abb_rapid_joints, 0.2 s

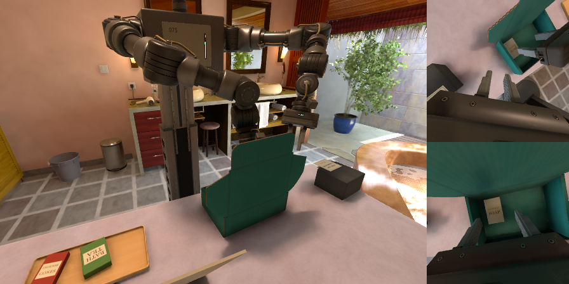R joints 75 -6 -106 66 -64 -29 -19, 585 29 106, 38 0 -93, -1 -100 0, 72. L joints 90 37 -116 97 -38 -2 -81, 578 192 181, 22 -38 -90, -76 -64 9, 26. Torso joints 869. Base. Camera 983 -332 455, -82 43 -39, 47 88 -1
T_ROB_R: MoveAbsJ [75.4,-6.3,-105.6,65.8,-64.0,-28.8,-19.2], vmax, fine, tool0;
T_ROB_R: g_MoveTo 72.1;
T_ROB_L: MoveAbsJ [89.7,37.4,-115.5,96.8,-38.4,-2.2,-81.4], vmax, fine, tool0;
T_ROB_L: g_MoveTo 26.3;
Set_torso [869.4];
Set_base [0.0,0.0,0.0];

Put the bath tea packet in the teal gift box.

T_ROB_R: MoveAbsJ [76.6,2.9,-105.2,77.7,-64.6,-31.0,-18.2], vmax, fine, tool0;
T_ROB_L: MoveAbsJ [89.8,37.3,-115.5,96.8,-38.4,-2.3,-81.3], vmax, fine, tool0;
